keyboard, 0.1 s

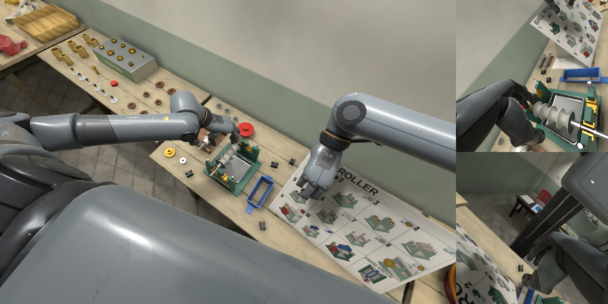R 229 499 178, 0 100 0, -49 0 -87, 27, tips 17 25 123, 25 68 125, 6 69 124, -13 40 67. L -17 580 377, -1 100 2, -96 -1 -27, 53, tips 17 -12 123, 27 -82 125, 6 -82 124, -13 -40 67. Base. Head 22 60. Camera 1547, 0 87 50, 100 0 0

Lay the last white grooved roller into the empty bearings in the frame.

L> a3 r1 w5 q4
